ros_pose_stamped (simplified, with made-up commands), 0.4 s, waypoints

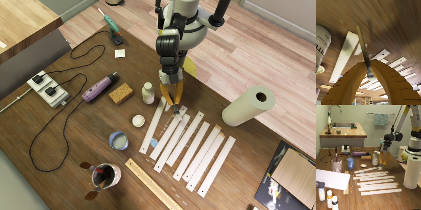R 516 283 56, 30 44 -85, -82 57 0, 7. Camera 800 383 713, -32 -21 -92, -61 79 3
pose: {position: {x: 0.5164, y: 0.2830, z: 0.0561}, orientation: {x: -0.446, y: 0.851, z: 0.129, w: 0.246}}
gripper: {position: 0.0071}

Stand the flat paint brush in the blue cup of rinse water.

pose: {position: {x: 0.5164, y: 0.2830, z: 0.0961}, orientation: {x: -0.515, y: 0.821, z: 0.081, w: 0.233}}
gripper: {position: 0.0069}
